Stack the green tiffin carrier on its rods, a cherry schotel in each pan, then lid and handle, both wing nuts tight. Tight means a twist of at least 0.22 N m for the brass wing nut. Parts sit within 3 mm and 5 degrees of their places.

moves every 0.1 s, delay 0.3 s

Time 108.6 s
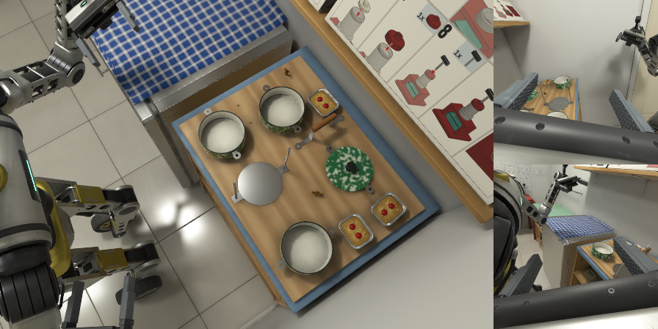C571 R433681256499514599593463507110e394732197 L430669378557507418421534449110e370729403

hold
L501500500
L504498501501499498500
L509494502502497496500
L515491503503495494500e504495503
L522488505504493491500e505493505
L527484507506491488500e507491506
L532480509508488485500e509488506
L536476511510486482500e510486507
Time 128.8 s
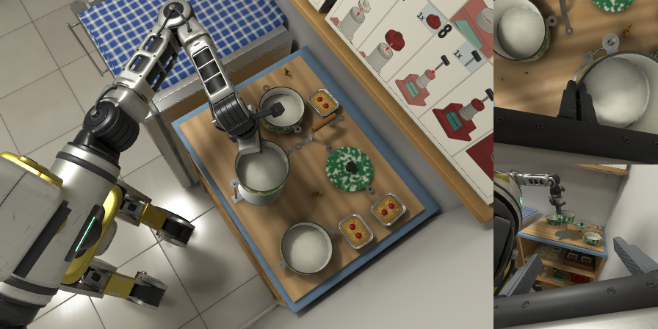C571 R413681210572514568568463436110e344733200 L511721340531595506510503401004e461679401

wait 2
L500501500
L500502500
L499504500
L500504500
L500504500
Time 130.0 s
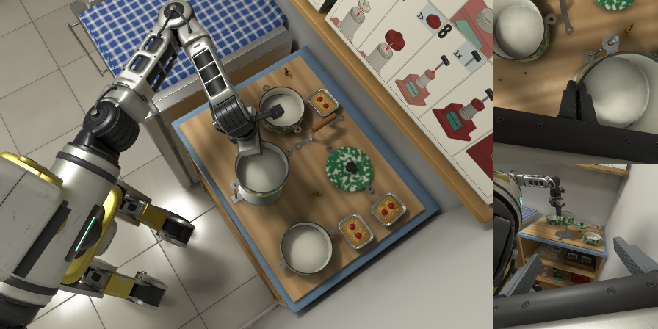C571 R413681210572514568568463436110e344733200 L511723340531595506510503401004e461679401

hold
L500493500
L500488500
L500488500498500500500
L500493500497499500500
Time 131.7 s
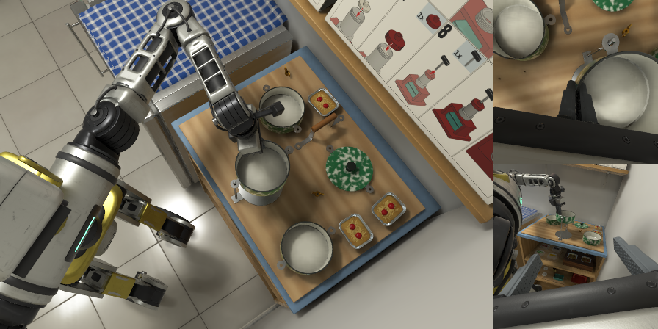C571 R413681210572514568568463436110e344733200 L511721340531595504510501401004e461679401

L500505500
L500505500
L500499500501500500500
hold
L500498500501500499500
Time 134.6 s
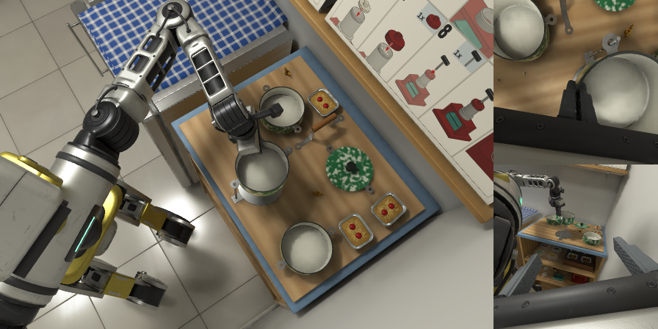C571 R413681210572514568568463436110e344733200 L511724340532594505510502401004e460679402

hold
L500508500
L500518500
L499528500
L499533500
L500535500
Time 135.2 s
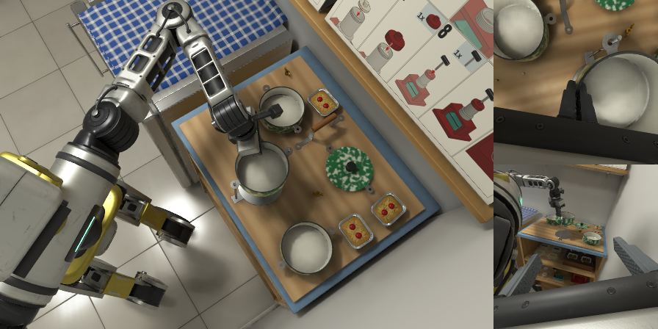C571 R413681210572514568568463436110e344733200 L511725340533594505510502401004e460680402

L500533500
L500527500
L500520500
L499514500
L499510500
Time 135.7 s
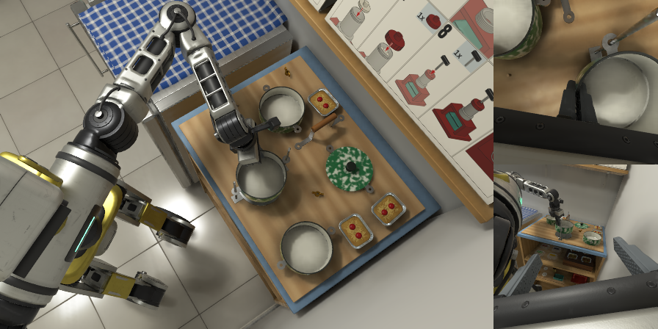C571 R413681210572514568568463436110e344733200 L511742341533594505510502401004e460681402

hold
L500501500
hold
hold
L500501500500499500520
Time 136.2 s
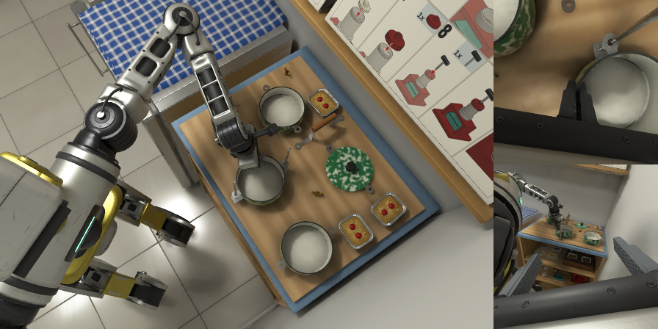C571 R413681210572514568568463436110e344733200 L511750340533594504510501401004e462681401

hold
L500500500
hold
L500496500
L501490500
L501483500
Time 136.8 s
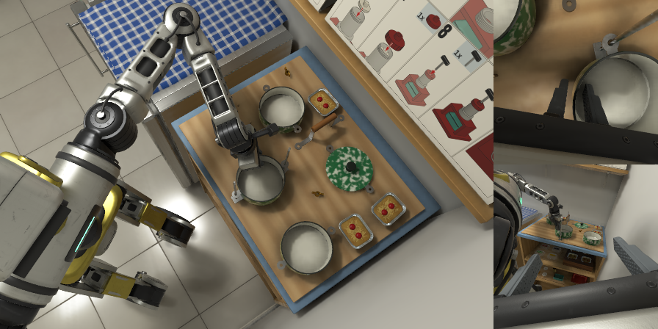C571 R413681210572514568568463436110e344733200 L511750341532595505511501401024e462681401

L500476499
L499476500
L499481500
L499488500
hold
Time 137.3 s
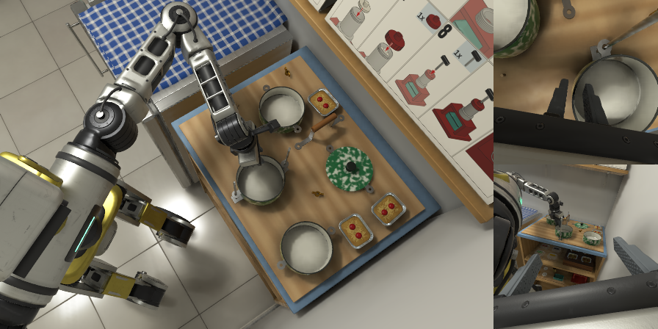C571 R413681210572514568568463436110e344733200 L511742340533594505511501401024e460681402

L500499500
hold
hold
L500492498500500500540
L501482494501499499540
L504475484501497498540
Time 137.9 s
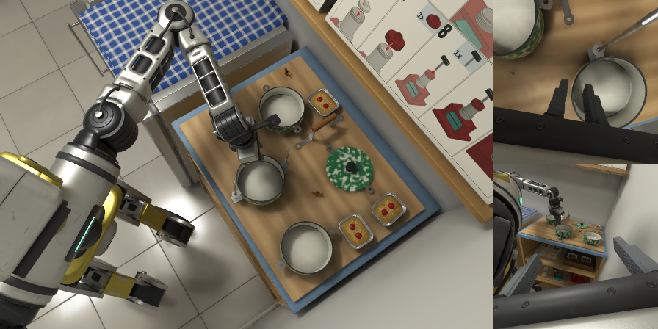C571 R413681210572514568568463436110e344733200 L511737340532594505511501401024e460680402

L508474473501496498540
L513479464501494497535e542483472
L517485458501493496500e546479464
L521491457501493496500
L524496457501492496500
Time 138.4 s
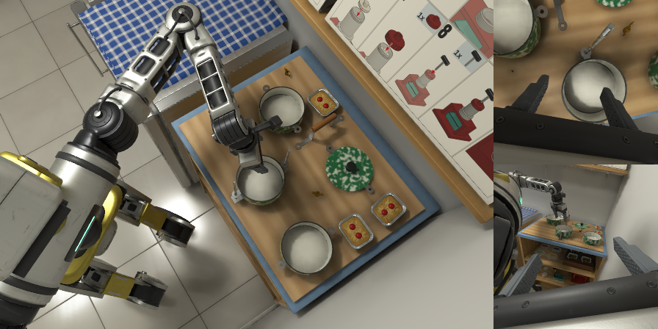C571 R413681210572514568568463436110e344733200 L512728334534594507514502401094e468678398

L528500459501492496500
L531502460501492495500
L534505463501492495500
L537506466501492495500
L540507470501492495500e516501455
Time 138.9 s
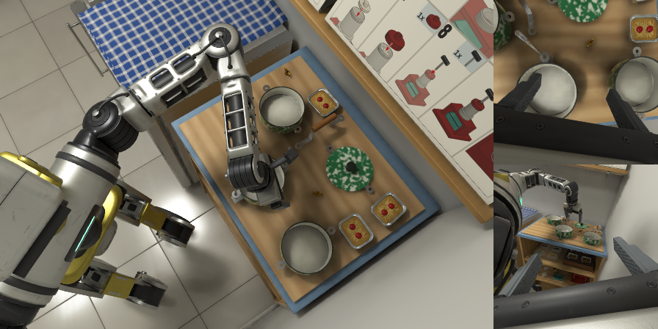C571 R413681210572514568568463436110e344733200 L524724312539591514529503404100e490670375

L541507472501492495500e512501458
L543507475501492495500e509504459
L545508479501493495500e507508459
L544509483501495496500e504508462
L540507488500496497500
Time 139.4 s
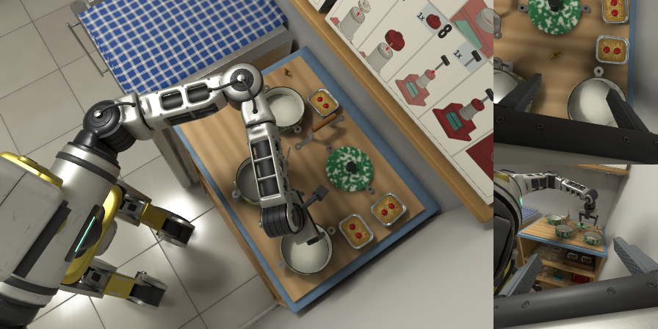C571 R413681210572515568568463436110e344733200 L544727294544587523543502410100e501670350

L532505493500497498500
L523504496500498498500
L513502499
hold
L501500501
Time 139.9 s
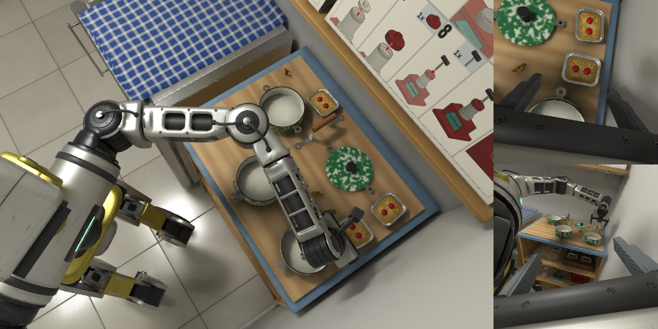C571 R413681210572514568568463436110e344733200 L566731285546584529553501415100e502675328

hold
L501502501
L504508503
L509516505
L513525507
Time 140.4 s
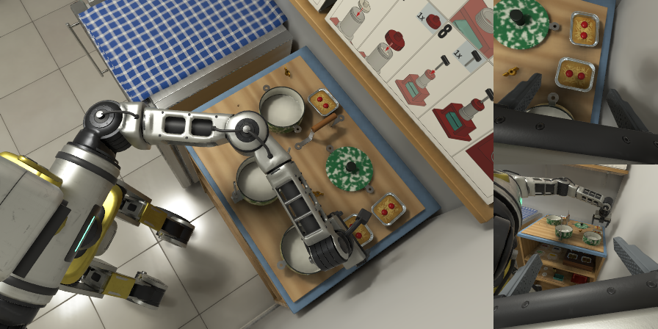C571 R413681210572514568568463436110e344733200 L568731284547584529553500415100e502675328

L515530509
L514528509
L511523507
L508518505
L506515504
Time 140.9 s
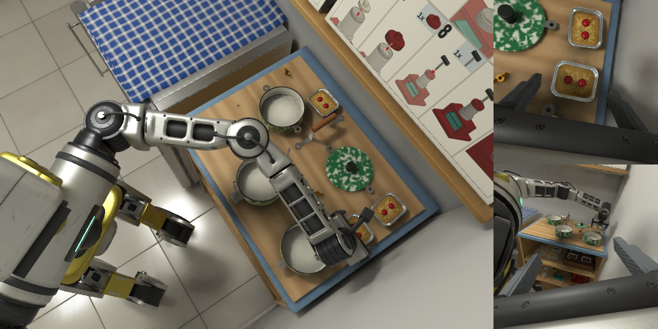C571 R413681210572514568568463436110e344733200 L573741288546584529553500415100e502681326

L504509501
hold
hold
hold
L500500501500500500481
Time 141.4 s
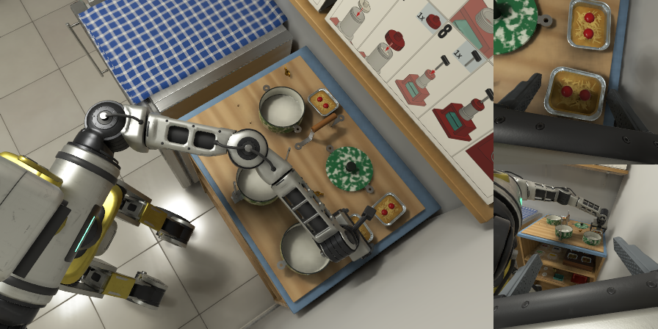C571 R413681210572514568568463436110e344733200 L577750290546584529553500415100e502687323

hold
hold
L500500500500500500494
L500494500
L499485500
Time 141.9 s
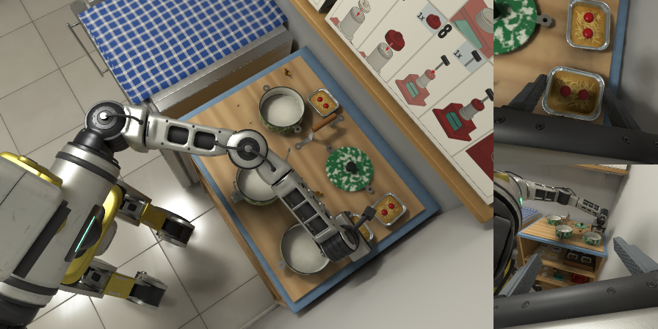C571 R413681210572514568568463436110e344733200 L577750290547584529553500415084e502687323

L498473501500503500500
L495463502500508500500
L492455505500513500500
L487452508500516500500
L481454511500520501500
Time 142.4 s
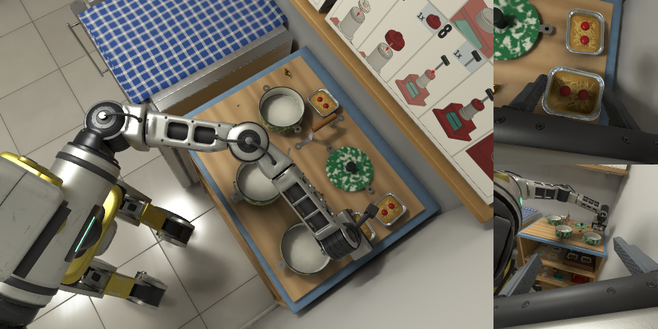C571 R413681210572514568568463436110e344733200 L576742290548583528550500414084e502683326

L476457514500523501500
L472461517500525501500
L468466519501526500500
L464470521501527500500
L461474523500528501500e472495552
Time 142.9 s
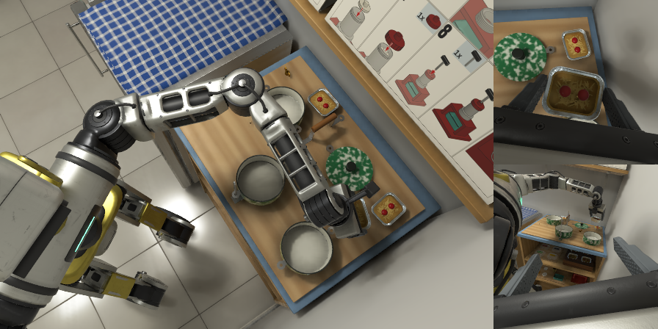C571 R413681210572514568568463436110e344733200 L567718296554583509517500401084e501670349

L460478524500528501500
L458483524500528501500
L457486525500528501500
L456489526500527501500
L455494527501526501500
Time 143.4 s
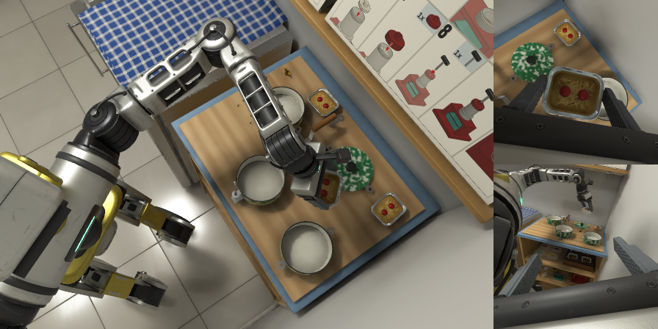C571 R413681210572514568568463436110e344733200 L547704308553583483468501405084e487667378

L455498528501524501500
L458505526500522501500
L462514523500519501500
L472521518500514501500
L484521511500510500500
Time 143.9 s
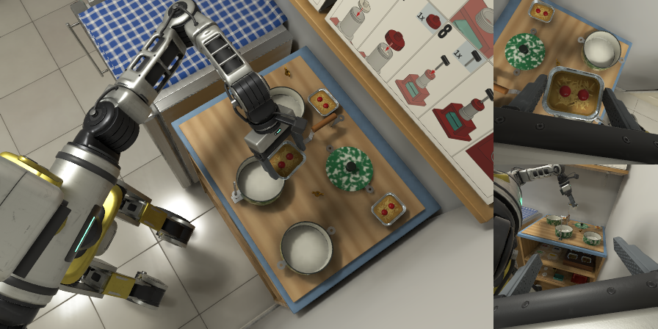C571 R413681210572514568568463436110e344733200 L521700323537584460426501433084e462678401

L493516504500506500500
L497508501
hold
hold
hold
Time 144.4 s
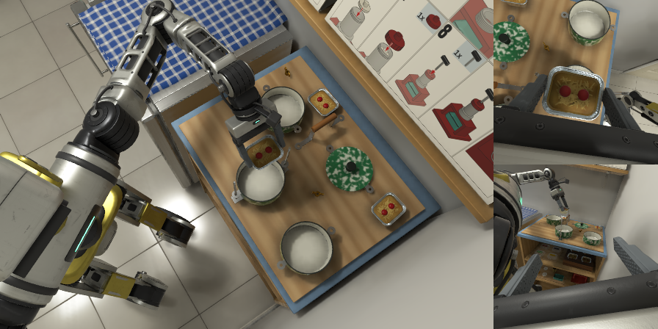C571 R413681210572514568568463436110e344733200 L513709328530584455416501446084e451682405

L500502492
L500507484500499501500
L500519485
L500529491
L499535496
L499536499
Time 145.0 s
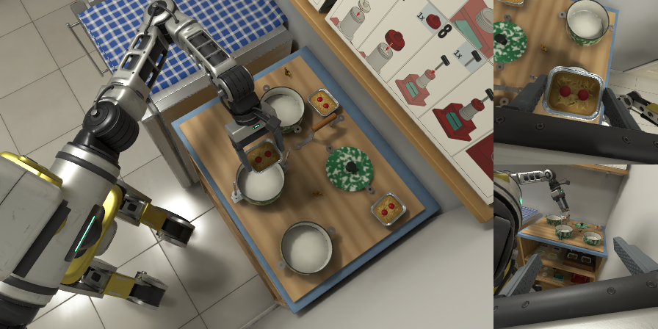C571 R413681210572514568568463436110e344733200 L513710325530584455416501445084e453681405

L500536500e496505500
L500536501
L500536501
L499535500
L500529500
